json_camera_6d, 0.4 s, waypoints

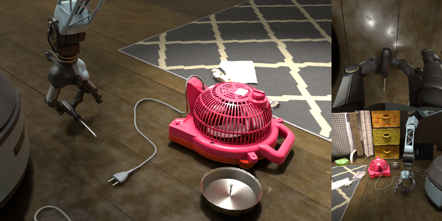R -309 -17 1228, -16 73 67, 70 -39 60, 23, tips 0 -26 175, 30 99 175, 0 20 177, -30 99 175. Camera 707, 1 -85 -53
{"arm": {"position": [-0.309, -0.017, 1.228], "rotation": [-0.696, -0.559, 0.450, 0.701, -0.393, 0.595], "gripper": 0.023, "thumb": [0.000, -0.026, 0.175], "index": [0.030, 0.099, 0.175], "middle": [0.000, 0.020, 0.177], "ring": [-0.030, 0.099, 0.175]}}

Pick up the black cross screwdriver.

{"arm": {"position": [-0.302, -0.033, 1.208], "rotation": [-0.635, -0.707, 0.310, 0.718, -0.394, 0.574], "gripper": 0.008, "thumb": [0.000, -0.010, 0.169], "index": [0.030, 0.099, 0.175], "middle": [0.000, -0.003, 0.167], "ring": [-0.030, 0.099, 0.175]}}
